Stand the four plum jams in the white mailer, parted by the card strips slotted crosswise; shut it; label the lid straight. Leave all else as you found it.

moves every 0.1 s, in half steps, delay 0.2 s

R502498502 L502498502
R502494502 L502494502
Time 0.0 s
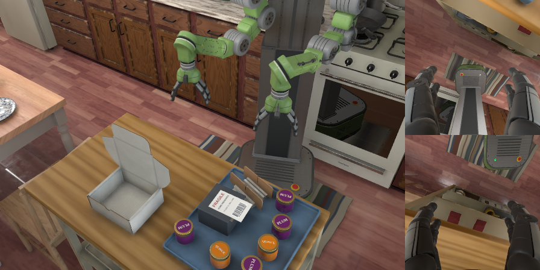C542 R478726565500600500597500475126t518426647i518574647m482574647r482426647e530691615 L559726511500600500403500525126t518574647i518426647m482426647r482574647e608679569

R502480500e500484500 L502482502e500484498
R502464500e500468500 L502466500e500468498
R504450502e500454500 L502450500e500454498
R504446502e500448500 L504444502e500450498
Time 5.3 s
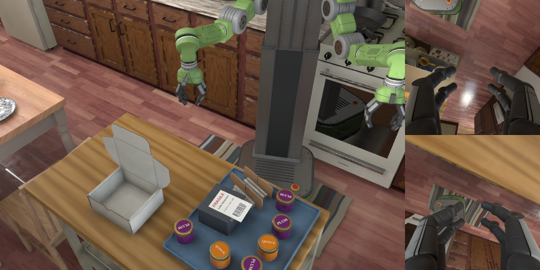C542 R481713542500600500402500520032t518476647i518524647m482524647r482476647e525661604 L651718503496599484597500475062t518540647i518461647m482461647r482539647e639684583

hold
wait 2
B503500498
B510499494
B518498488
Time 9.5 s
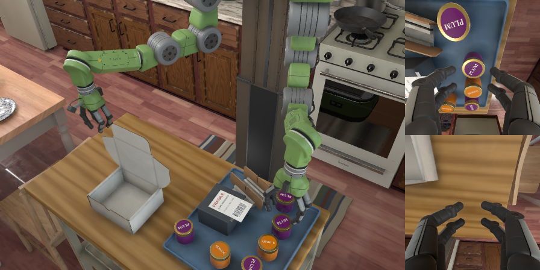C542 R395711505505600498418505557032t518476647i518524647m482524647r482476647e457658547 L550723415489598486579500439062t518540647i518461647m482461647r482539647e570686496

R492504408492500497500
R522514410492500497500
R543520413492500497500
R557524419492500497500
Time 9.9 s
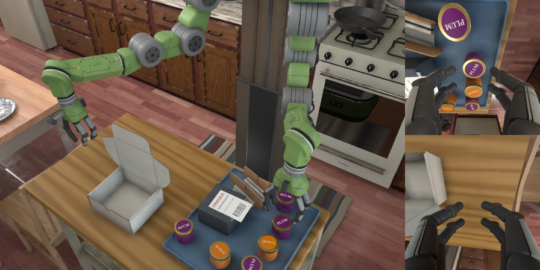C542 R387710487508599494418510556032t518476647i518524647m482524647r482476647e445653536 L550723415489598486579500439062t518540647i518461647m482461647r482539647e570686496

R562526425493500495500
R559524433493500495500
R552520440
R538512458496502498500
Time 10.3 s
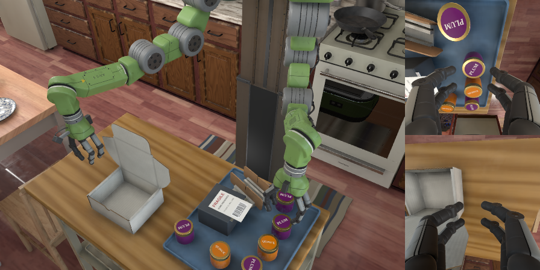C542 R397715469511599490418515556032t518476647i518524647m482524647r482476647e447656528 L550723415489598486579500439062t518540647i518461647m482461647r482539647e570686496

R521506478
R509502493
hold
R501498504498500500500
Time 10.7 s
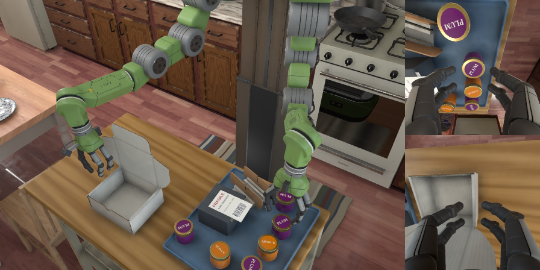C542 R405719460513598487419518556032t518476647i518524647m482524647r482476647e450657524 L550723415489598486579500439062t518540647i518461647m482461647r482539647e570686496

hold
hold
R506538501
R510574499
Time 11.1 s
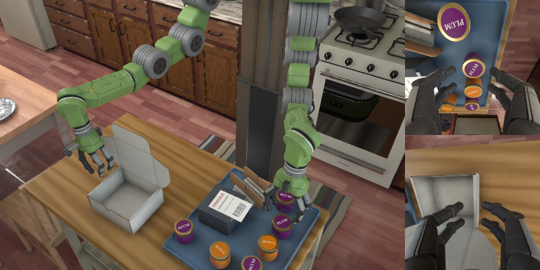C542 R405719459514598487419519556032t518476647i518524647m482524647r482476647e450658524 L550723415489598486579500439062t518540647i518461647m482461647r482539647e570686496

R510576501500502500500
R504550501t500503500i500497500m500497500r500503500
R502536502t500505500i500495500m500495500r500505500
R504528502t500505500i500495500m500495500r500505500
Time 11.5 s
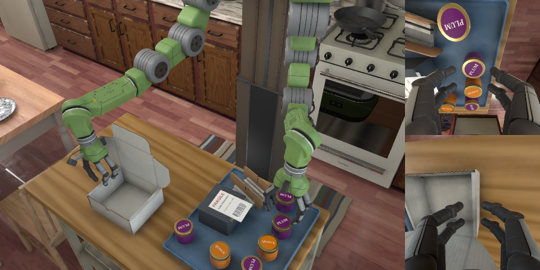C542 R407730459514598487420519556032t518476647i518524647m482524647r482476647e451662524 L550723415489598486579500439062t518540647i518461647m482461647r482539647e570686496

R503516504t500505500i500495500m500495500r500505500
Rt500505500i500495500m500495500r500505500
Rt500505500i500495500m500495500r500505500
Rt500505500i500494500m500494500r500505500
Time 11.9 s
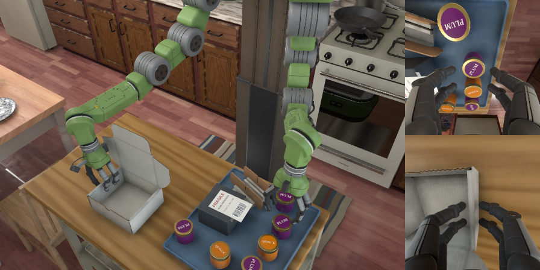C542 R407736459513598487420519557021t518482647i518519647m482519647r482481647e451664524 L550723415489598486579500439062t518540647i518461647m482461647r482539647e570686496

Rt500505500i500494500m500494500r500506500
Rt500505500i500494500m500494500r500506500
R509498509500508500500t500501500i500494500m500499500r500506500
R520498517500518500500t500502499i500497499m500497499r500502499
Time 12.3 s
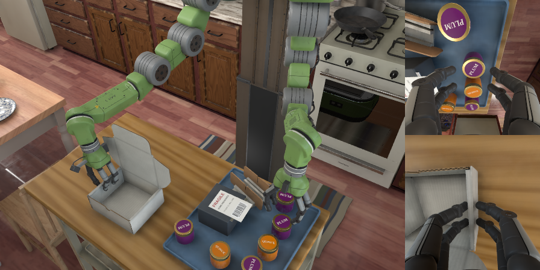C542 R407736459513598486420519557009t518488647i518513647m482513647r482487647e451664524 L550723415489598486579500439062t518540647i518461647m482461647r482539647e570686496

R531500524500528500500t500508496i500488494m500487494r500511495
R541500529502534500500t500515493i500480489m500478489r500519490
R546498532502538500500t500519491i500476487m500473486r500524487
R549498530502540500500m500475487
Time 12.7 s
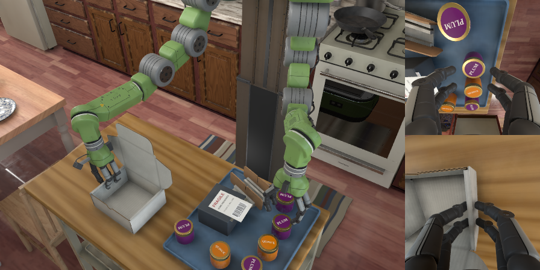C542 R410736462512598485427519566006t518488647i518511647m482512647r482490647e455669528 L550723415489598486579500439062t518540647i518461647m482461647r482539647e570686496

R549498526502540500500
R549500524502540500500t500517492m500476488
R550500522502540500500
R552500523502540500500
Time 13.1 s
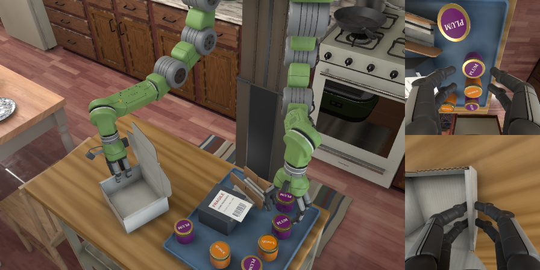C542 R420736468506598484448517584004t518490646i518510646m482510646r482490646e466677537 L550723415489598486579500439062t518540647i518461647m482461647r482539647e570686496

R552498519502538498500
R554498517500538498500
R555500515500540498500
R555500513502540500500
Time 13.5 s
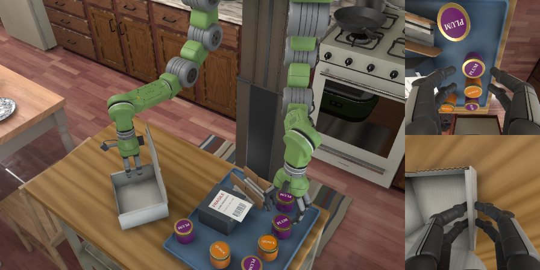C542 R430736472501599484474516595004t518490646i518510646m482510646r482490646e475682544 L550723415489598486579500439062t518540647i518461647m482461647r482539647e570686496

R553498511502538498500
R553498509502540498500
R554500505502540498500
R554500503502540498500
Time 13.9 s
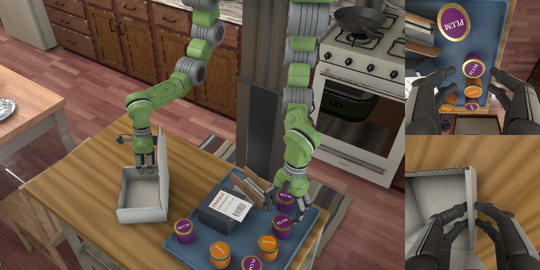C542 R441736475496599485502515599004t518490646i518510646m482510646r482490646e482685550 L550723415489598486579500439062t518540647i518461647m482461647r482539647e570686496

R548500500500540498500
R541500497500540498500
R533500492502538498500
R530498488502538498500
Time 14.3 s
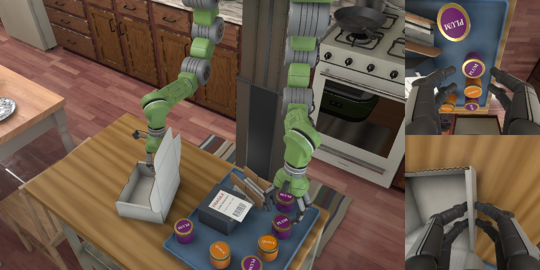C542 R451736475493599487527514595004t518490646i518510646m482510646r482490646e487687553 L550723415489598486579500439062t518540647i518461647m482461647r482539647e570686496

R528498485500540498500
R526498485500540498500
R526498483500540498500
R525498481500540498500
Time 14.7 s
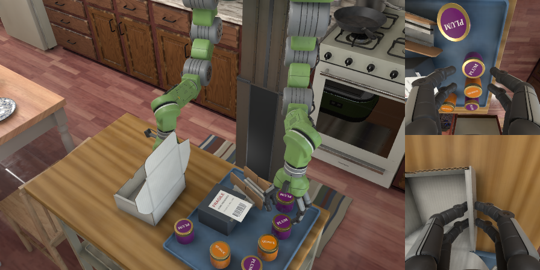C542 R458736472490599491556513582004t518490646i518510646m482511646r482491646e488687551 L550723415489598486579500439062t518540647i518461647m482461647r482539647e570686496

R523500481500540498500
R519498480500538498500
R519498476500538498500
R517498474500540498500
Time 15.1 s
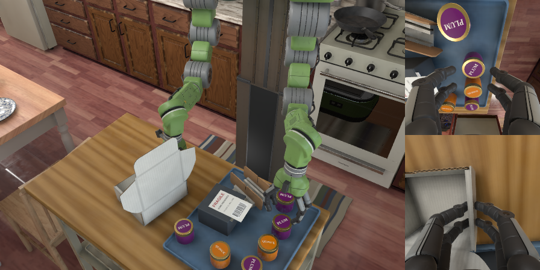C542 R464736468489599494577512562004t518490646i518510646m482511647r482491646e488687546 L550723415489598486579500439062t518540647i518461647m482461647r482539647e570686496

R515498474500540498500
R513498475500540498500
R511498475498540498500
R509498473498540498500 L500504502
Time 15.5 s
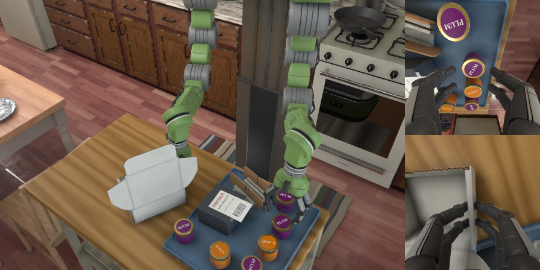C542 R467736463489599498592511538004t518490646i518510646m482511647r482491646e488685539 L550723415489598486579500439062t518540647i518461647m482461647r482539647e570686496

R506498470498540498500 L497530496
R504498470500540498500 L494556487
R502498470498540500500 L495564489
R500498472498540500500 L498552498t500497500i500503500m500503500r500497500
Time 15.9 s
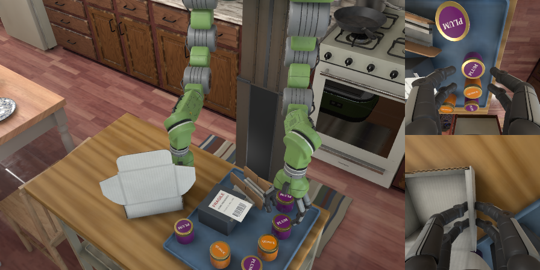C542 R469736457490600501599510510004t518490646i518510646m482511647r482491646e488684532 L550726414489598486579500439062t518540647i518461647m482461647r482539647e570686496

R497498473498538498500 L501530504t500491500i500508500m500508500r500492500
R495498473498538498500 Lt500488500i500512500m500512500r500488500
R491498473498540498500 Lt500487500i500512500m500512500r500488500
R489498472498540500500 Lt500497499i500505499m500504499r500496499
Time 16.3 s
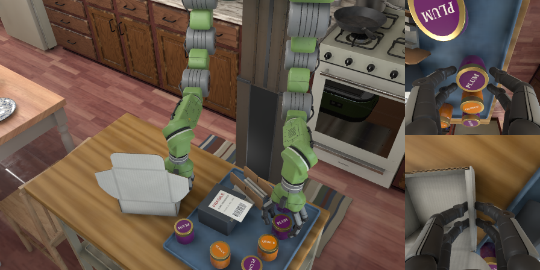C542 R469736450492600504598509482004t518490646i518510646m482511647r482491646e487681524 L549737413489598486579500439057t518536647i518464647m482464647r482536647e570690496

R487498474496540499500 Lt500491497i500514496m500510497r500490497
R487498476496538499500 L500494502t500484494i500524492m500519493r500482493
R488498480498532498500 L500464502t500482494i500526492m500521493r500480493
R492498487498524500500t500513494i500483492m500481491r500517492 L500430502i500525492m500519494r500482494
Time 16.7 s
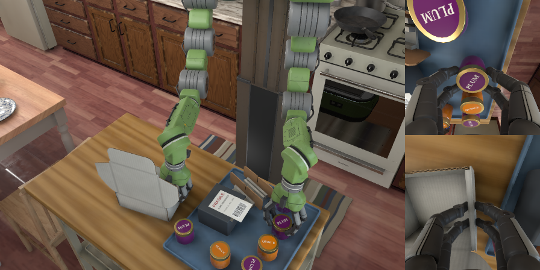C542 R467736444494600505589508455004t518490646i518510646m482511647r482491646e485677517 L549737413489598486579500439048t518532647i518468647m482472647r482528646e570690496

R495498495t500504499i500494498m500493498r500506498 L500412502
R498496502498504500500t500499500i500501500m500501500r500499500 L499410504m500516495r500485495
Rt500499500i500501500r500499500 L499410504
Rt500498499i500501499m500501499r500498499 L500418502
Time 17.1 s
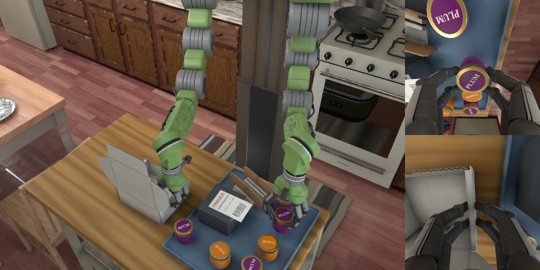C542 R466736440495600506580508440005t518490646i518510647m482512647r482491646e483674513 L549726413489598486579500439046t519531646i518468647m482475645r482525645e570687495

Rt500498499i500502499m500502499r500498499 L500446500
Rt500494500i500506500m500505500r500494500 L500478502
Rt500490500i500511500m500510499r500489500
Rm500508500r500490501
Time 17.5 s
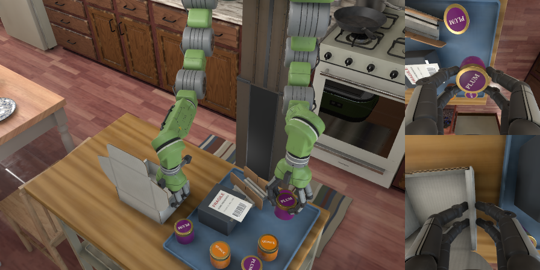C542 R466736440496600506579507439009t518487646i518512646m482514647r482488646e483675513 L549711413489598486579500439046t519531646i518468647m482475645r482525645e569680491

Rt500495500i500506500 L499496504
hold
hold
R498500504 L498496504
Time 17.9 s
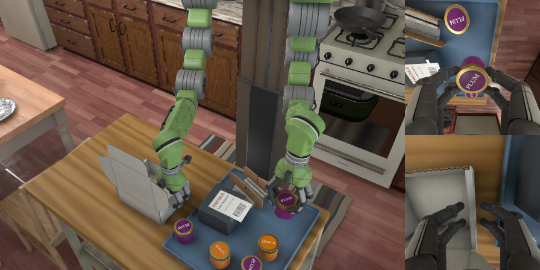C542 R466736440495600505579507440029t518478646i518522646m482522647r482478646e483675513 L549711413489598486579500439046t519531646i518468647m482475645r482525645e569680491

hold
R499498504 L499496504
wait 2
R492466519 L455498518
R481436538 L411500535502500500500
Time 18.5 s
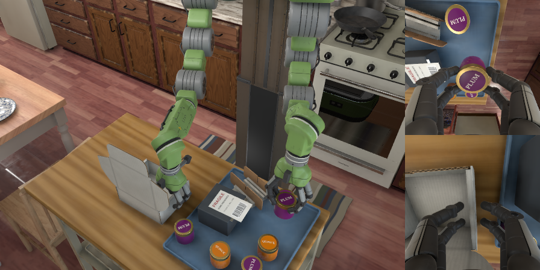C542 R465736440495600505579507440029t518477646i518523646m482523647r482478647e483675513 L549711413489598486579500439046t519531646i518468647m482475645r482525645e569680491

R463440566498500500500 L388500544
R450462590498500498500e485516567 L388500544500500502500i501525492m501516495r501485496
R444480606 L388500542
R442486606500500498500 L392500541502500502500
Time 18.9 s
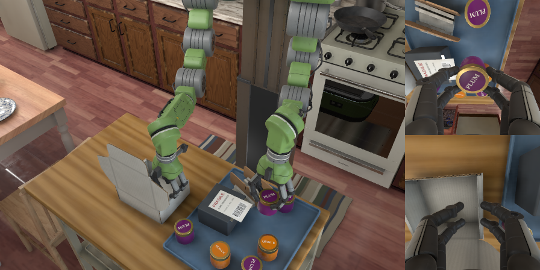C542 R462727447495600504579506440030t518477646i518523646m482523647r482478647e482676519 L535711418490599487579500439046t519531646i518468646m482475645r482525645e566681492

R444492606500500498500 L392502541502500502500
R444492604 L392500539
R444492606500500498500 L392502539501500504500
R442492606 L392502539
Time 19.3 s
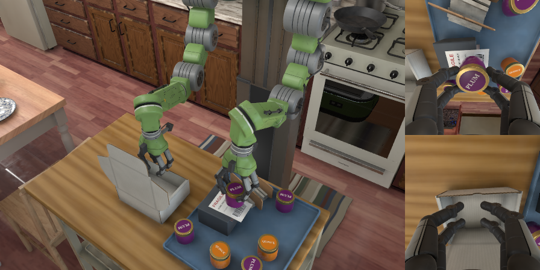C542 R450724468497600502580504440030t518477646i518523646m482523647r482478647e480681536 L511712426489599487579501439046t519531646i518469646m482475645r482525645e559682492

R444492606500502498500 L390500540
R444492606 L390500540t499482495i501525492m501515496r501485496
R444492606500500498500 L392500539
R442492606 L392500539501500504500
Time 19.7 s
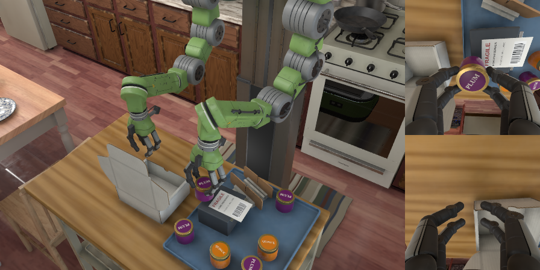C542 R438722489498600501580502439030t518477646i518523646m482523647r482478647e480682550 L488713434488599488580502439046t519531646i518469646m482475645r482525645e549681489

R444492606500500500500e505486539 L392500539e463494493
R449492598500500500500 L392500539t499483495i501525491m501516495r501486496e430482495
R470494565500500500500 L392500539i501525491m501516495r501486496
L392498537502500502500i501525491m501516495r501486496
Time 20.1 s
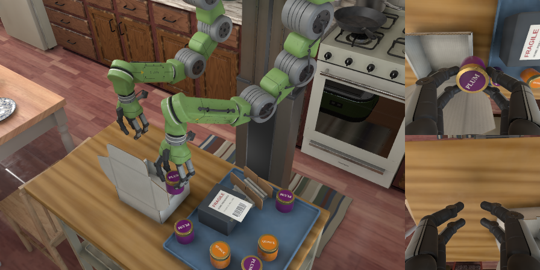C542 R426721510500600500580500439030t518477646i518523646m482523647r482478647e481681559 L465714442487598488580503440046t519531646i518468646m482475645r482525645e535679488

L401498534501500504500i501525492m501515496r501486496
L416498530i501525492m501515496r501486496
R504498501 L443498521i501525492m501515496r501486496
L468496510i501525492m501515496r501486496
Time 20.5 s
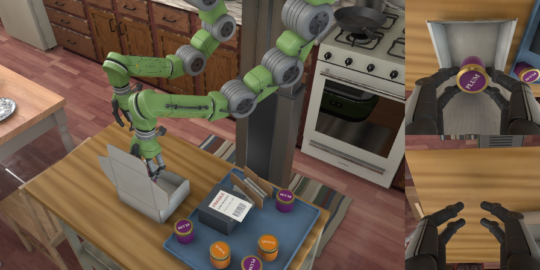C542 R422720518500600500580500439030t518477646i518523646m482523647r482477647e482680562 L443715450487599489580504440046t519531646i518469646m482475645r482525645e519672487

L489496505i501525492m501515496r501486496
Li501525492m501515496r501486496
L504496499i501525492m501515496r501486496
Li501525492m501515496r501486496
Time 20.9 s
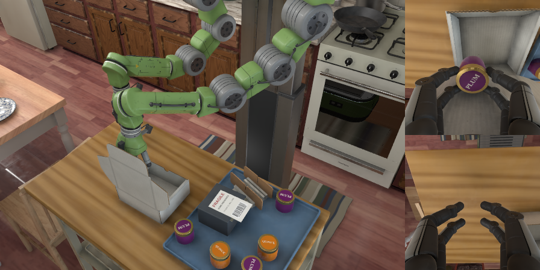C542 R422720518500600500580500439030t518477646i518523646m482523647r482477647e482680562 L434715453486598489580504440046t519531646i518469646m482475645r482525645e513668488

L504498499500500502500i501525492m501515496r501486496
Li501525492m501515496r501486496
R504498499 L504496501i501525492m501515496r501486496
Li501525492m501515496r501486497
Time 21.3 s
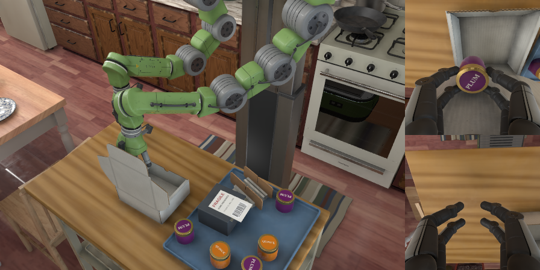C542 R422720518500600500580500439030t518477646i518523646m482523647r482477647e482680562 L434715452485598489580505440046t519531646i518469646m482475645r482525645e514668488

Li501525492m501515496r501486497
Li501525492m502515496r502486496
Li501525492m502515496r502485496
Li502525492m502515496r502485496
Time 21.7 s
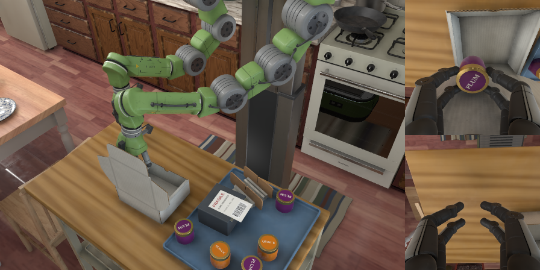C542 R422720518500600500580500439030t518477646i518523646m482523647r482477647e482680562 L434715452485598489580505440046t519531646i518469646m482475646r482525646e514668488

L504514501502498502500i502525492m502515496r502485496
L506546499505494507500i502525492m502515496r502486496
L510568499507492509500i502525492m502515496r502486496
L508572499507496511500i502525492m502515496r502486496
L504562501507500509500i502525492m502515496r502486496
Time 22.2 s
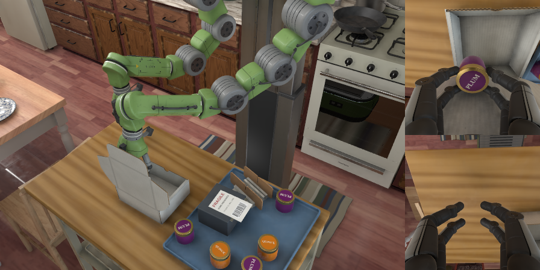C542 R422720518500600500580500439030t518477646i518523646m482523647r482477647e482680562 L434719452484598490581508441046t519531646i518469646m482475646r482525646e515670487

L504548501505500507500i502525492m502515496r502486496
L504530501i502525492m502515496r502486496
L504522501i502525492m502515496r502486496
L504516502t500491498i501513497m501508498r501493498
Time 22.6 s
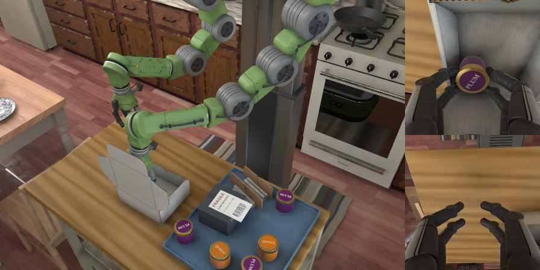C542 R422720518500600500580500439030t518477646i518523646m482523647r482477647e482680562 L434733452478597494581515443046t519531646i518469646m482475646r482525646e519675487

Lt500499500i500500501m500501500r500499500
Lt500501500i500499500m500499500r500501500
Lt500501500i500499500m500498500r500501500
Lt500502500i500498500m500498500r500502500
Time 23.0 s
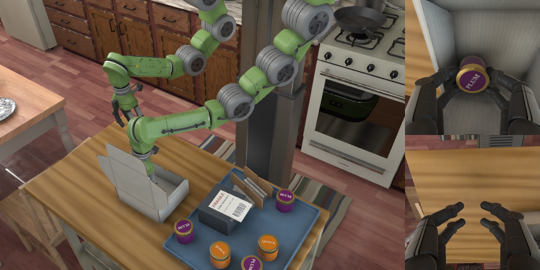C542 R422720518500600500580500439030t518477646i518523646m482523647r482477647e482680562 L434737452478597495581515443048t519532646i518468646m482474646r482526646e519676487

Li500498500m500498500r500502500
Lr500502500
hold
L504488501i500498499
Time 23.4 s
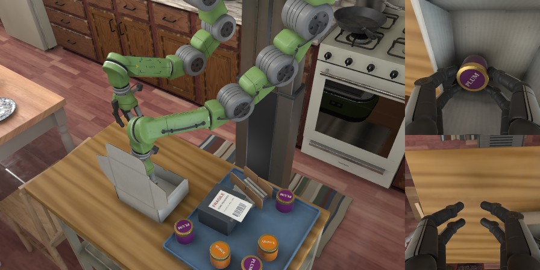C542 R422720518500600500580500439030t518477646i518523646m482523647r482477647e482680562 L434736452478597494581515443053t519535647i518466647m482471646r482528646e519676487

L502470500
L514452504t499505500i500495500m500492500r500508500
L534436514i500496500m500491500r500509500
L561438526498500498500t499503500i500498500r500509500
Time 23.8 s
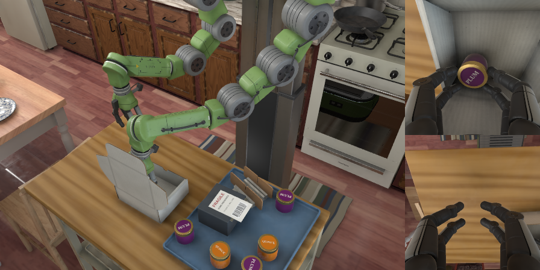C542 R422720518500600500580500439030t518477646i518523646m482523647r482477647e482680562 L434735452478597494581515443054t519535647i518465646m482471646r482529646e519676487

R504498501 L584450537t500501500
L602466541499502496500m500498500
L608474540499502496500i500500501
L610482524499502496500
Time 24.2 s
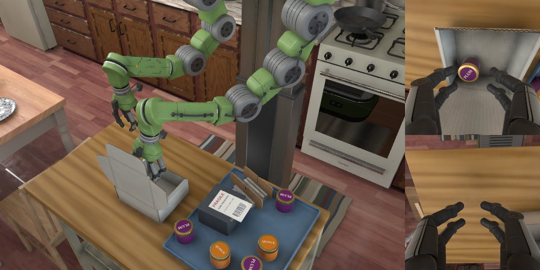C542 R422720518500600500580500439030t518477646i518523646m482523647r482477647e482680562 L445722457478597493581515443061t518539647i518461646m482462646r482538646e528681491

L609486498499500494500
L601492465499500494500
L587498434499500494500
L576504413
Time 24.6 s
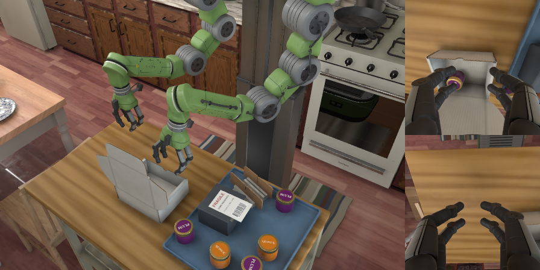C542 R422720518500600500580500439030t518477646i518523646m482523647r482477647e482680561 L467717462479597492580512442062t518539647i518461647m482462646r482539646e544687497

L567506404499502496500
L561508401497502496500
L559506403497500496500
L559506403497500496500
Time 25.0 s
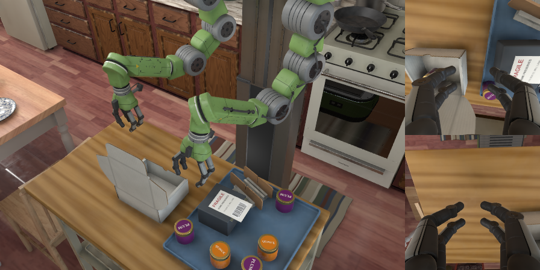C542 R422720518500600500580500439030t518477646i518523646m482523647r482477647e481680561 L483718445482598492580510441062t518539647i518461647m482462646r482539646e551688494

L561506403497500496500
L561506401497500496500
L559504401497500496500
L557504402494502497500
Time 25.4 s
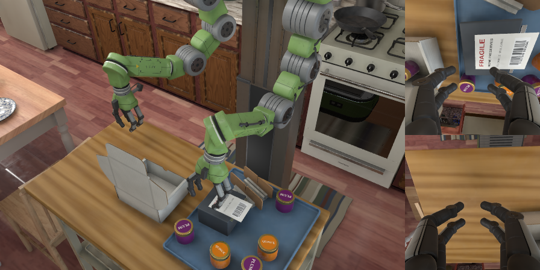C542 R422720518500600500580500439030t518477646i518523646m482523647r482477647e482680562 L495719425484598490580507441062t518539647i518461647m482462646r482539646e552686486

L559506405494502497500
L559504405496500498500
L559504403497500496500
L554504406
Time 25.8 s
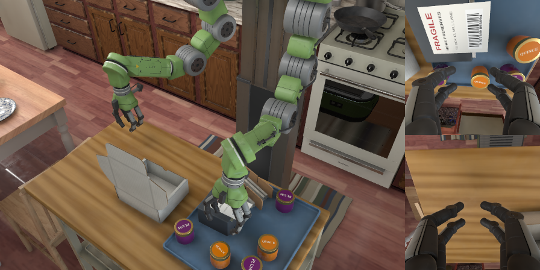C542 R422720518500600500580500439030t518477646i518523646m482523647r482477647e482680562 L508721404486598488580504440062t518539647i518461647m482462646r482539646e553683475

L551504416496500498500
L541502435496500498500
L525500461
L510498483
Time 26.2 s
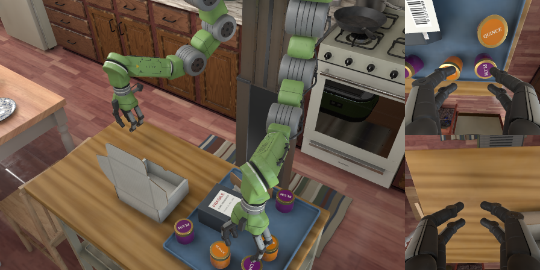C542 R422720518500600500580500439030t518477646i518523646m482523647r482477647e482680562 L519722384488599488579502439062t518539647i518461647m482462646r482539646e554677462

L504496497
L502498502
hold
hold
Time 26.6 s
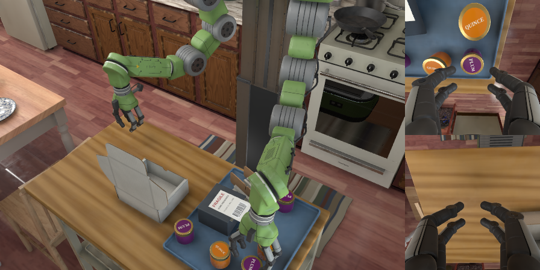C542 R422720518500600500580500439030t518477646i518523646m482523647r482477647e482680562 L523722378489599487579501439062t518539647i518461647m482462646r482539646e555675458

hold
hold
L500500500
hold
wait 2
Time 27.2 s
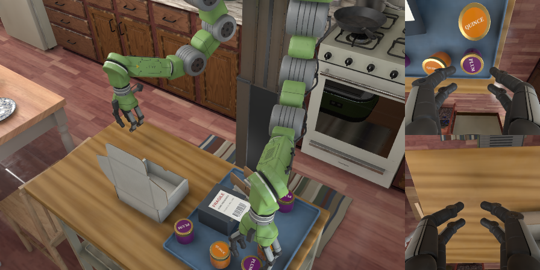C542 R422720518500600500580500439030t518477646i518523646m482523647r482477647e482680562 L523723378489598486579500439062t518539647i518461647m482462646r482539646e555675458

L503532506
L505562509
L503568508
L501548504
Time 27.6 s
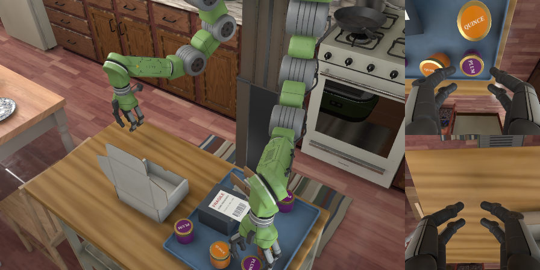C542 R422720518500600500580500439030t518477646i518523646m482523647r482477647e482680562 L523727379489599487579500439062t518539647i518461647m482462646r482539646e555676459

L501526504
hold
hold
Lt500497500i500503500m500503501r500497501
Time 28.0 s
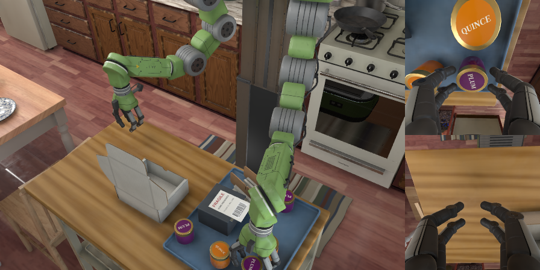C542 R422720518500600500580500439030t518477646i518523646m482523647r482477647e482680562 L523736379489599487579500439062t518539647i518461647m482462646r482539646e555679460

L500498502t500492500i500508500m500508501r500492501
Lt500488500i500512500m500512500r500488500
Lt500488500i500512500m500512500r500488500
Lt500499499i500503499m500503499r500497499
Lt500493497i500513496m500511497r500491497
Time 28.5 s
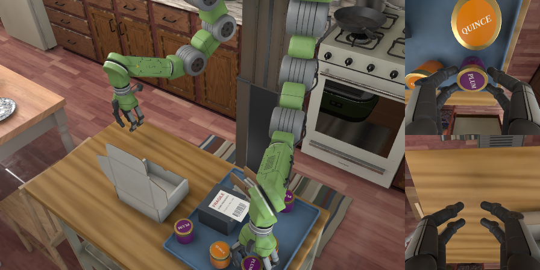C542 R422720518500600500580500439030t518477646i518523646m482523647r482477647e482680562 L523736379489598486579500439049t518532647i518467647m482468647r482532647e555679461

Lt500486495i500522493m500520493r500481494
Lt500482495i500525492m500523492r500477492
L502490502m500522493r500478493
L499456504m500521494
